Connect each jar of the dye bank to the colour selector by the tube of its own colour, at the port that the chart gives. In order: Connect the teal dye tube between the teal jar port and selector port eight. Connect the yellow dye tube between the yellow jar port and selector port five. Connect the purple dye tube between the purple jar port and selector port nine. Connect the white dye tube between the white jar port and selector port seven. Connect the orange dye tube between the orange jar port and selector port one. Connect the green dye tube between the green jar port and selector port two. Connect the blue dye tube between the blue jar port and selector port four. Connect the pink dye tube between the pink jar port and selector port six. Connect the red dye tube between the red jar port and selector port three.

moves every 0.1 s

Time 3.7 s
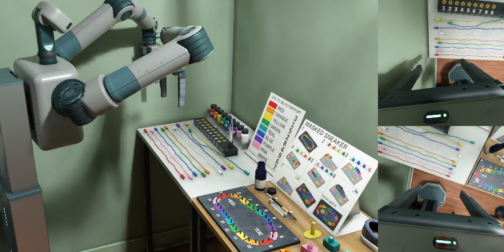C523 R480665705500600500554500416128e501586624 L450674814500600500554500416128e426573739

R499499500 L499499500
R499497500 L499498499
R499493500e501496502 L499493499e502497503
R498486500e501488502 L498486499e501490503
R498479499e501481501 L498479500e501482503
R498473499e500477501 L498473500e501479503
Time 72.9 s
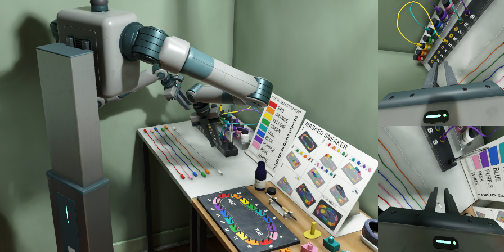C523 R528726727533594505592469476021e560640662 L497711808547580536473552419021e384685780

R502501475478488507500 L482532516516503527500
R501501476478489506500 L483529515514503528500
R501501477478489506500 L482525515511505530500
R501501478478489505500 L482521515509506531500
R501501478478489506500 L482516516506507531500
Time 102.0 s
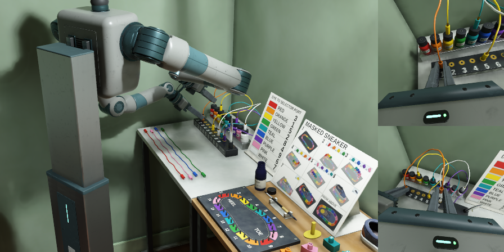C523 R527693788562567541555500416013e544641700 L515736839571566523530500405012e408688762

L499497499500500500509
hold
hold
R499498502 L497497498
R499496506500499500500 L491492497
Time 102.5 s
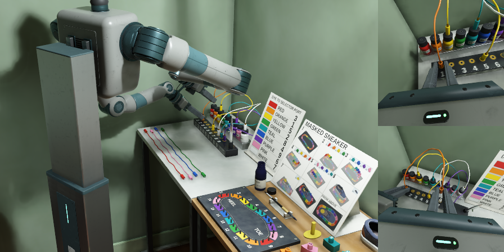C523 R527693788562567541555500416013e544641700 L515735839571566523530500405021e407688762

R497487516500498500500e498489513 L482485494
R496476530499496500500e496481521 L473476491
R496471545499494500500e492476529 L466472488
R498474558499493501500e488477531 L463472487501500499500
R502483565500492501500e484480532 L465479488
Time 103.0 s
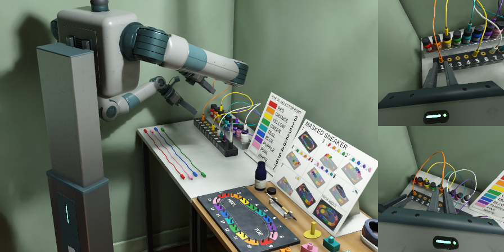C523 R526685803560567543560499420013e541634710 L503726835571566523530501405021e398693757

R507492569500491501500e481484531 L471486491501499500500
R512499569501491500500e478488529 L477492495501498502500
R516505569501490500500e476490528 L481496499502496503500
R517515563502490500500 L484496502503495503500
R515530555502491500500 L486497503503495503500
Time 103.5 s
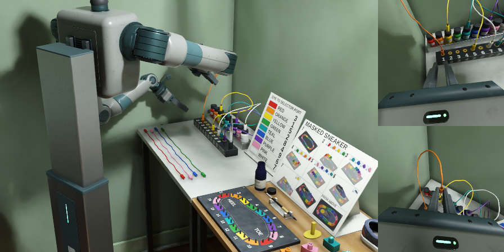C523 R532686834553568550570498428013e531628723 L493722833569567528534504406021e391695752

R511546541502492500500 L490496503503497502500
R506557527502493500500 L494497501
R503559514e468527508 L497498499501500499500
R501553505501497499500e470524507
R500541500e475518505 L499499497
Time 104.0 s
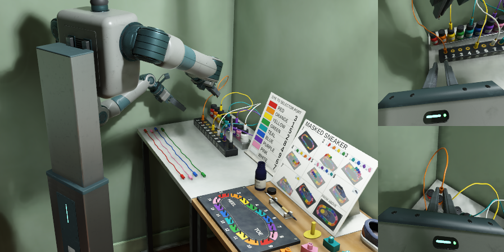C523 R535708847548567556576500435013e517638729 L490722834567567531537507407021e389696751

R499528498
R499517497
hold
hold
hold
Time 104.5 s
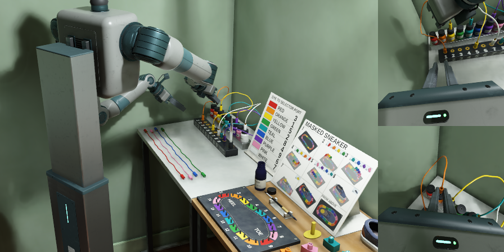C523 R535717847548567556576499435013e512641730 L490722834567567531536507407021e389696751

hold
hold
hold
R501498497
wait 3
R500501498501500500500
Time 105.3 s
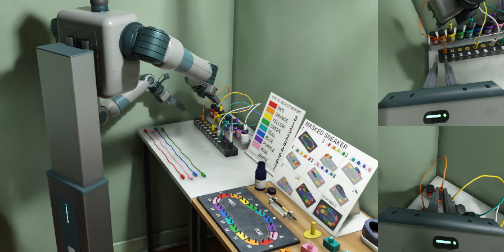C523 R535717847548567556576499435013e513641729 L490722834567567531536507407021e389696751

R501504498
R501507498501500501500
R501507498
R500507498501500500500
R500508498
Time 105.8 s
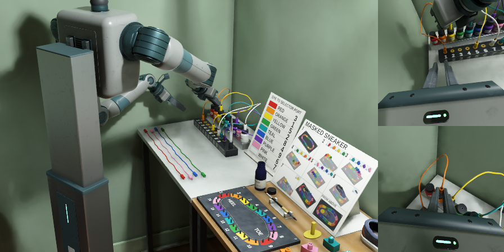C523 R536720847548567557576500435013e511643729 L490722834567567531536507407021e389696751

R499509498
R501511497 L500499499
R501513497
R501514497
R501514497
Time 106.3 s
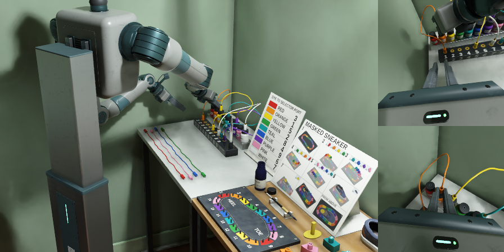C523 R535723847549565558576501435013e508645730 L490721834568567531536507407021e389696751

R501510497
hold
hold
R501506497
R501502497
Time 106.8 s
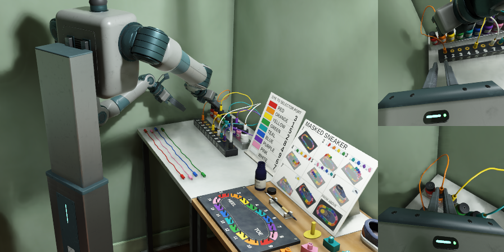C523 R535723847549565558576500435013e507645730 L490722834567567531536507407021e389696751

R501499497
R501497497
hold
hold
hold
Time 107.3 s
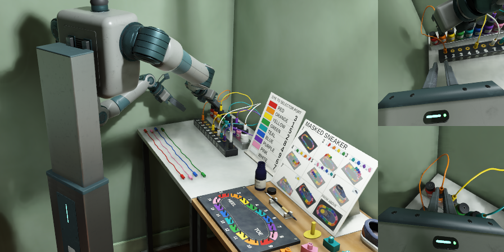C523 R535722847548566557576501435013e509645729 L490722834567567531537507407021e389696751

hold
hold
R501497497500500500510
R501497497500500500509
hold
R499498498
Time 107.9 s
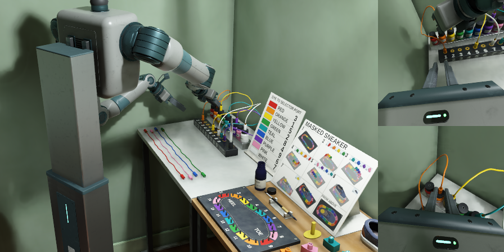C523 R536722847548567557576501435022e510645729 L490721834567567531536507407021e389696751

R497496496 L500499499500501500500
R492492492 L499498499501502501500
R486483485501500500500e523496489 L497497498502503504500
R479472476 L495496496503504507500
R474462467 L493496495503506509500
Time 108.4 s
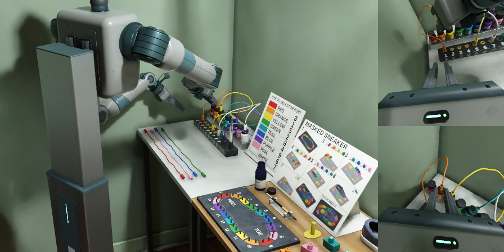C523 R530715841548566558576501435022e518644725 L489721834565570530532511406021e388696752

R469456460500501500500 L491496494504509511500
R466451458500502500500e530488483 L489497494505510513500
R464450457e524486488 L488499494506511515500
R465452455497501501500e520485491 L486501494506512517500
R468458449492499501500e519484492 L485502493507514519500
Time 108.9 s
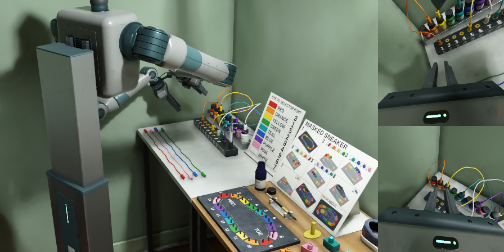C523 R515694823548567556575501434022e532639717 L483721831553580527513524404021e386694760

R473468442486496502500e521480492 L484502493507515520500
R481484432479494503500 L485503492507515521500
R489498425475492504500 L486503493507514520500
R495512421473491505500 L487504493507514519500
R499520421473490506500e523495474 L488504495507513518500
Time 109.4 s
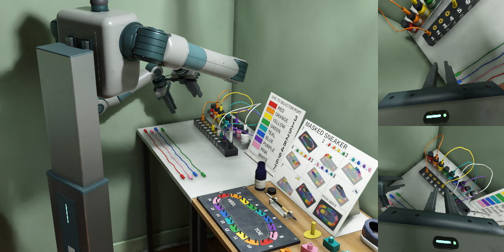C523 R508691792539584537583485446022e542633710 L477723829533591527482534408021e385690770

R501527423473490506500 L489504495507512517500
R501530424473489506500 L489504495507512516500
R501535426473489507500 L490505495508512516500
R502537427474488507500 L490506495509512516500
R502539428474487507500 L490506496510512516500
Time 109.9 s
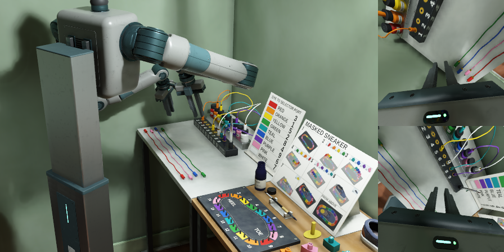C523 R510706759527596507592477469022e551634696 L473725827515593535456537418021e385687776

R502538428474486508500e510507475 L490507496510512516500
R502536430474485508500 L490507496510513516500
R503532431474485507500 L490506495510513517500
R502529433474485507500 L489506495510514519500
R503525435474485506500 L488505495509514521500
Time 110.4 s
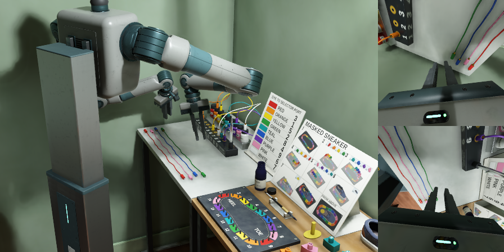C523 R511721729518595473598481500022e554638686 L468729825499588548431534436021e386685779

R502521437474484506500 L487505495508515523500
R501519440475484506500e497505501 L488505495506515524500
R501519443476485505500e496500509 L488508494505515525500
R501521450478486504500e493503512 L489511495504513524500
R501525461481489503500 L490517495503511520500
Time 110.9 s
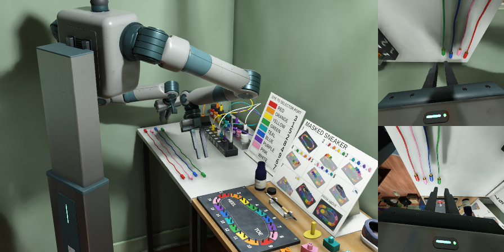C523 R512731704521581445596495529022e553640686 L463733823479579558411509456021e391682783

R500526472485492503500 L494519497502508515500
R500522485491495502500 L496517497501505509500
R499515493496497501500 L498511498501503504500
hold
R499502499 L499502499
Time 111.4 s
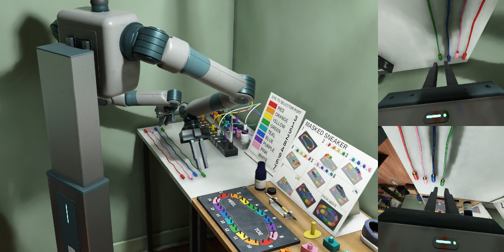C523 R512739698523575438594500535022e548646688 L462739822474575561408499462021e394682782

hold
hold
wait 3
R499500501
hold
hold
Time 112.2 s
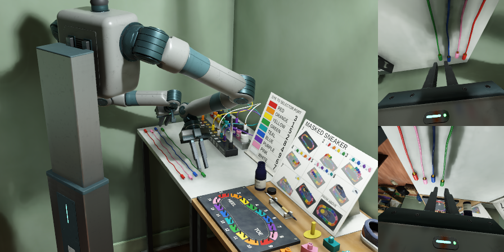C523 R512739698523575438594500535022e548646688 L462739822475575561408500462021e394682782

hold
R499503500 L499502500
R500507501 L499506500
R500511501 L499511500
R500512500 L499513500
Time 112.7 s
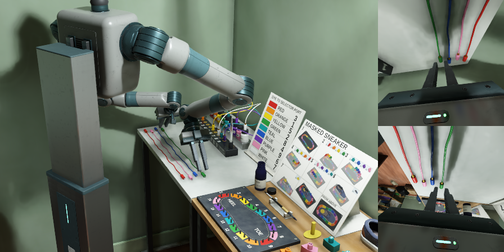C523 R512742699523575438594500535022e547647688 L462742823474575561408499462021e394682781

R499512499 L499513499
R499511499 L499511499
R499508500 L499507499
R500505500 L500504500
hold
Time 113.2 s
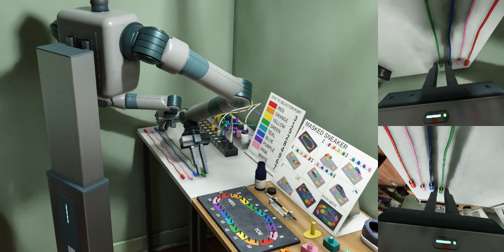C523 R512746699523575438594500535022e546650689 L462746823475575561408499462021e395683780

hold
R499499499
R499499499500500500479 L499499499500500500479
hold
L499499499
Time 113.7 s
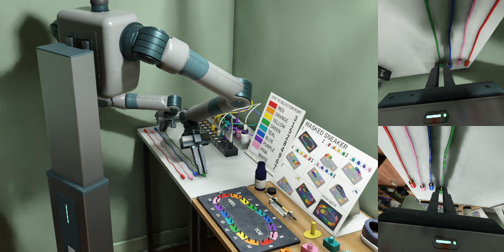C523 R512746699523575438594500535013e545650689 L462746823474575561408499462012e395683780

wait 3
R499491502502501499500 L500491498499499498500
R499482506505503499500 L502482497498497495500
R500472514511506498500 L506472497495494489500
R501468521518510496500 L510468498493490483500
R502468527523513496500 L513467500490487478500
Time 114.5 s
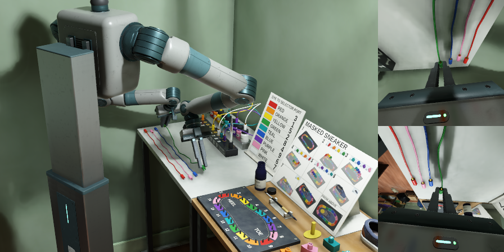C523 R512738703521581446596494528013e550645686 L464738822480581555411508456012e392683781

R504471529526514495500e522475479 L515470500489486475500
R504473530526515495500 L516473501489485475500e493504496
R504474532527515495500 L516475502489485475500e494505493
R503475532527515495500 L517475503489485475500
R503474534527515495500 L517473503489485475500
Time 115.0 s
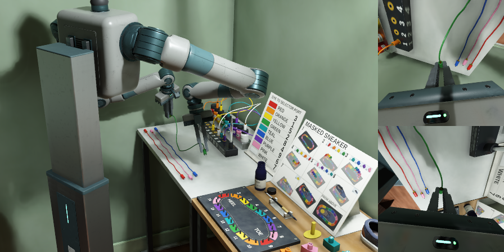C523 R514726717519596478598480500013e559636676 L471726823503593538431529434012e388684780

R502472535527515495500 L518472502488485475500
R502470537527515494500 L518469501488485475500
R502467539527515494500 L519467501487485476500
R502464541527516493500 L520464501487484476500
R503462543527516493500 L522461501487484477500
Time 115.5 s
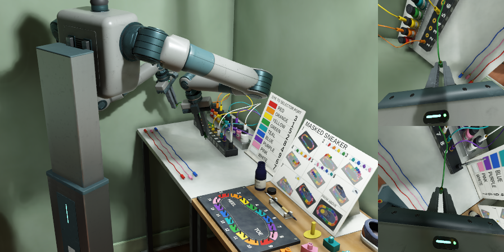C523 R516712734527595513592478468013e561635671 L480712823532592523462535414012e388686776

R504460545527516493500e495503512 L524460501487484477500
R506459547526517493500e494503518 L527459502487484478500
R509458550526517493500e492503522 L532459503486484478500
R516460555525518493500e490504525 L539461505486484478500
R524464559524518493500e490503525 L547468507486484479500
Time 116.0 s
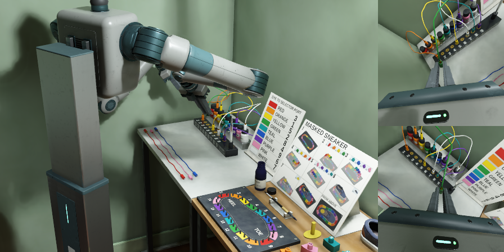C523 R520695756544581539578488438013e557636679 L494695825557581516496522402012e399687771

R532470559521518494500e490501525 L554487510487486481500
R535477555518517495500e490500524 L557508512489488483500
R528483542512513496500 L547535511492491487500
R516489527507510497500 L532555508494494491500e511504481
R504497513503506498500 L517568504496497495500e501506484
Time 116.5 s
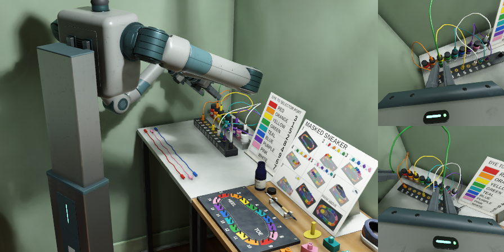C523 R532685778559567545560501420013e553637689 L516701830572568513515503401012e412686763

R497505505501504499500 L508570501498499497500e497505489
R494514500 L502563500499500498500e495504494
R494520498499501500500 L499553499e496502497
R495520498 L498539500e498501499
R496515498 L498525499
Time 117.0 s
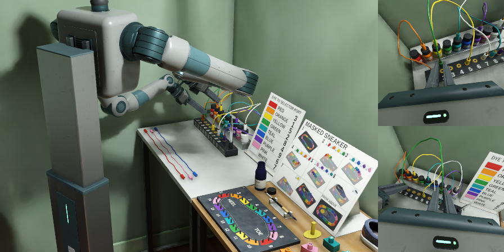C523 R531691780561567542557500418013e550641692 L518727830574566512516499401012e410688760

R497508498 L498512499
hold
R499500499
hold
hold
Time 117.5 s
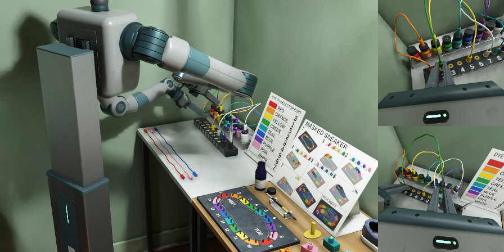C523 R531693779561567542557500418013e549642691 L518730830574566512516500401012e410688759

hold
hold
hold
hold
L500501500
L500504500
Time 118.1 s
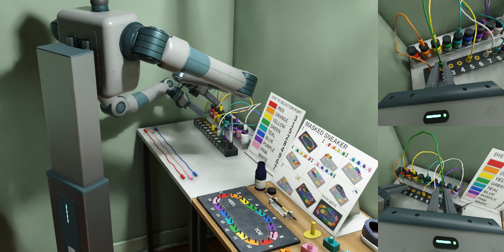C523 R531693779561567542557500418013e549642691 L518731830574566512516500401012e410688759

L500507500
L499507500
L499508500
L499508499
L499509499
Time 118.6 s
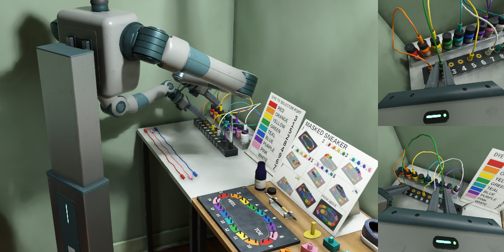C523 R531693779561567542557500418013e549642691 L518734830574566512516500401012e410688760

L499511499
L499513500
L499514500
L499514500
L499511500
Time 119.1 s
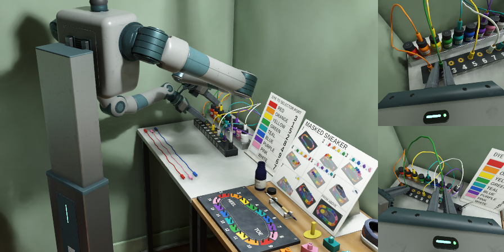C523 R530693779561567542557500418013e549642691 L518736830575564512516500401012e409688760

hold
L499510500500500503500
R500500501 L499507500
L499503500
L499500500
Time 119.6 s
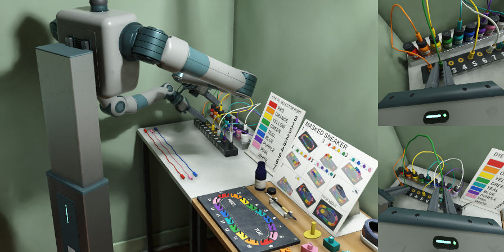C523 R531693779561567542557500418013e549642691 L518736830575565512516500401012e409688760

L499498500
L499497499
hold
hold
hold
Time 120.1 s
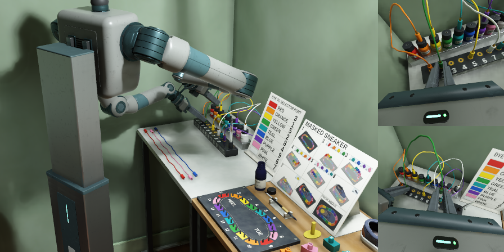C523 R531693779561567542557500418013e549642691 L518736830574566512516500401012e410688760

L499497500500500500510
L499497500500500500509
hold
hold
hold
R499497502500501500500 L494496498
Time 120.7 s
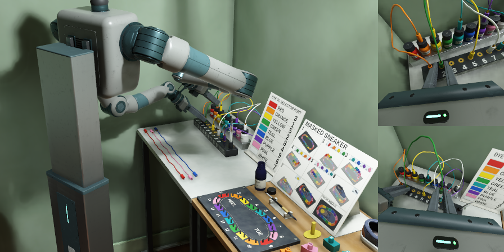C523 R531693779561567542557500418013e549642691 L518736831574566512516500401021e410688760

R499493506 L488490497
R499482518 L476480496
R499471531500501499500 L465470496
R503470547500502499500e488480538 L456469501501496500500e474512488
R508477560500503499500e482480543 L452473507501492500500
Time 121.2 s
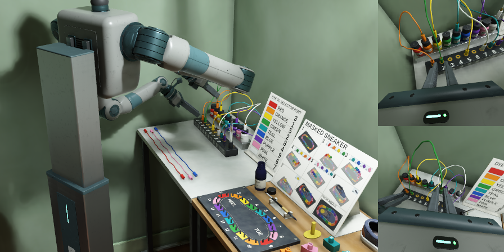C523 R531686789562567541555500417013e546638700 L507727830573567513517501402021e401692757

R516489567501503500500e478483542 L460482506500490498500
R522500569501503500500e474488540 L471488501498491497500
R525515563501503500500e470497535 L482493496498496498500
R524532555501502500500e466506532 L488494495499500501500
R518549539501501499500e465517523 L493495496500502503500
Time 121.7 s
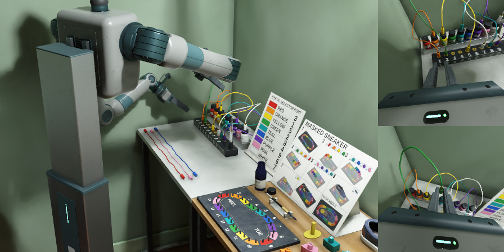C523 R540688819565567537550499413013e534634718 L495721830573565520527499404021e394695751

R510561524501501499500e465525515 L496497496500503504500
R504561511e469528508 L498497497
R501554504e474525505
R500539500e482518502
R499527498e487512501
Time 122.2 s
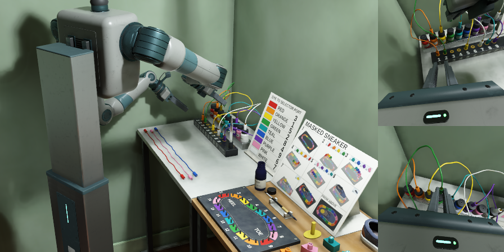C523 R543712826566566536549499413013e521644723 L493721830571568518524500403021e394695753

R500514498
L500499499500500501500
hold
hold
hold
hold
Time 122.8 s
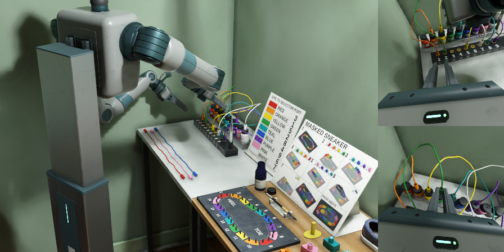C523 R543716826565566537549500413013e520645723 L493721830571569518524500403021e394695753

hold
R500498498
R501498497
hold
R500499498
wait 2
R500501499
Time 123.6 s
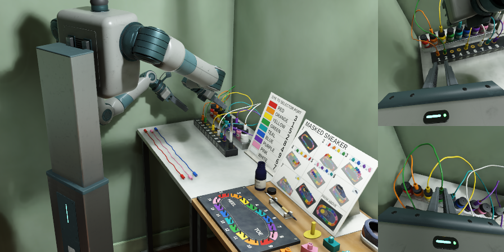C523 R543716826565566537549500413013e520645722 L493721830571569518524500403021e394695753

R501503499501500501500
R501506499
R501506499
R500507499
R500508499
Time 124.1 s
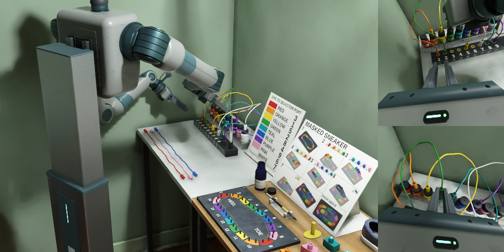C523 R544719826565566537549501413013e519646722 L494721830571569518524500403021e394695753

R499509498
R500511498
R500513498
R500514498
R500514498
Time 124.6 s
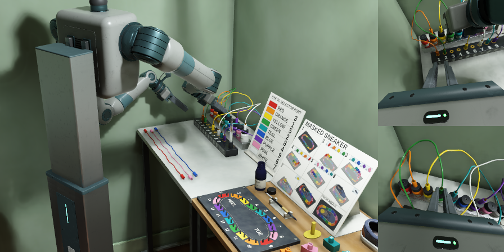C523 R543722826566565538549501413013e517648723 L493720829571569518524500403021e394695753

R500511498
hold
hold
R500507498
R500503498
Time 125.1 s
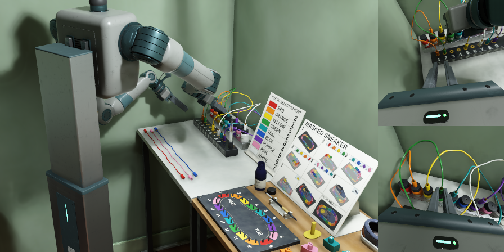C523 R543722826566564538549501413013e516649723 L493721830571569518524500403021e394695753

R500500498
R500498498
R500497498
hold
hold
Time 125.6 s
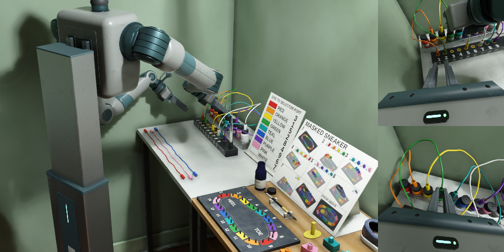C523 R544722826565567537549501413013e518648722 L494721830570569518524500403021e394695753

R500497498500500500510
R500497498500500500509
hold
hold
R499499498
R494495496 L499498499500501501500
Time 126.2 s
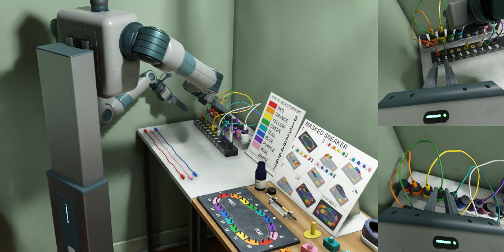C523 R544721826565567537549501413022e518648722 L493721830571569518524500403021e394695753

R487488492 L498497498501502502500
R476476486e513494494 L495496497503504505500
R465464480501499500500e517492493 L492496496505505508500
R457456475e518490493 L488497495507507511500
R453453472500498500500e515491495 L485498495508508513500
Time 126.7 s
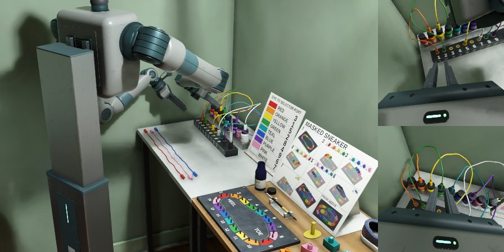C523 R532710820564566538550502414022e524646719 L491720829565574517518507402021e393694756

R452451471499497500500e512489498 L482500494509510515500
R453452469497495501500 L480501494509511516500
R460463461491492504500 L478503494510512518500
R468476451485487507500e523488486 L476504494511514520500
R479492441481484510500e531490475 L477504495511514520500
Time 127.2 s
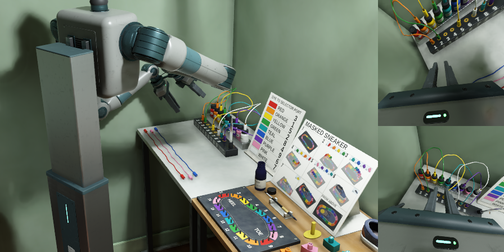C523 R513692804557572539559497420022e532641715 L482721827548586520497524403021e388692763

R487505434479482512500e535494466 L479504496510513519500
R493517430478482512500e534498461 L481505496509512517500
R495524429477483512500 L481505497509512516500
R495529428475484510500 L482506498509512516500
R494532428474484509500 L482507499510512516500
